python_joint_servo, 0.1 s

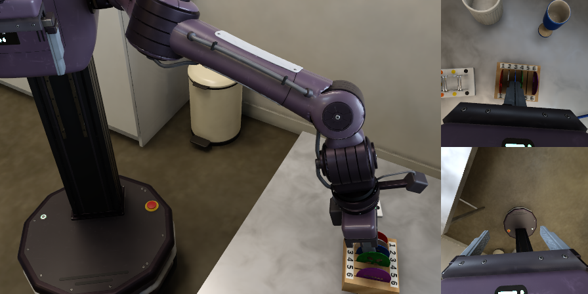R joints 148 1 -102 87 -84 58 173, 372 62 318, 0 0 -100, 0 -100 0, 110. L joints 103 7 114 58 53 24 85, 582 596 54, 12 32 -94, 94 -34 0, 0. Torso joints 665. Camera 1004 284 735, -71 10 -70, 13 99 0
right.servo_j([2.581, 0.012, -1.782, 1.520, -1.463, 1.017, 3.018])
right.gripper.move(0.110)
left.servo_j([1.802, 0.126, 1.984, 1.017, 0.923, 0.419, 1.484])
left.gripper.move(0.000)
torso.move(0.665)

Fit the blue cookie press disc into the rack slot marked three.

left.servo_j([1.796, 0.125, 1.987, 1.018, 0.919, 0.415, 1.485])
